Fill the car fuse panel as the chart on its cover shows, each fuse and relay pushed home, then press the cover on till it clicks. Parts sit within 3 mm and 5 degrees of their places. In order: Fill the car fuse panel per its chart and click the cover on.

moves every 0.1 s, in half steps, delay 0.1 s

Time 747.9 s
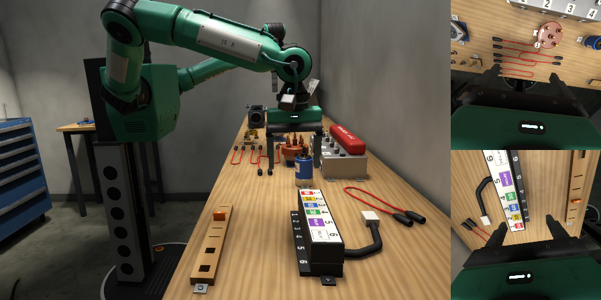C515 R532554405500600500401500515086e447466427 L547521554500600500485500401110e522480643

hold
hold
hold
hold
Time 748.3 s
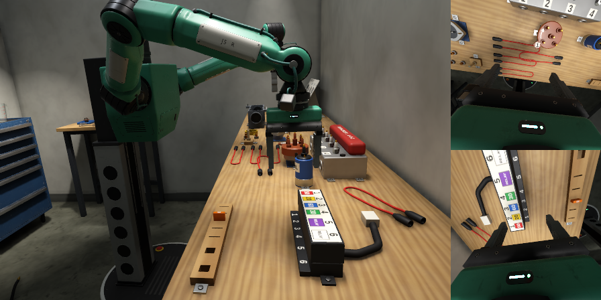C515 R532554405500600500401500515086e447466427 L547521554500600500485500401110e522480643

hold
hold
hold
hold
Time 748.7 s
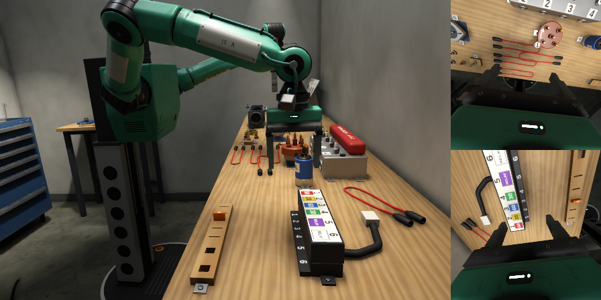C515 R532554405500600500401500515086e447466427 L547521554500600500485500401110e522480643

done
